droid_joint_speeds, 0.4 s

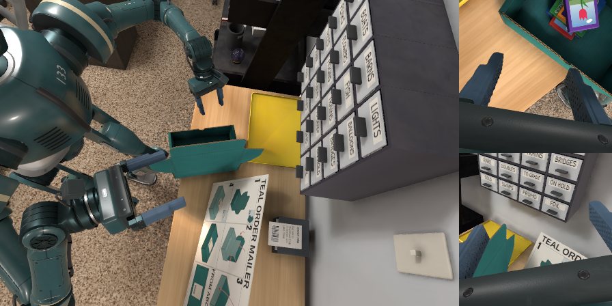R joints 50 37 -19 139 -129 67 7, 441 -87 459, 73 67 -7, 65 -67 36, 110. L joints 29 67 -27 125 -105 81 5, 417 264 163, 31 -28 -91, -63 -78 2, 68. Torso joints 330. Base. Camera 543 -176 917, -1 36 -93, 95 30 10

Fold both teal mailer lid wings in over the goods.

[-0.01, 0.00, 0.00, -0.01, 0.01, -0.02, -0.01, 0.00, 0.02, -0.02, -0.01, -0.01, -0.01, 0.02, 0.00, 0.38, 0.000, -0.198, 0.132, -0.051]
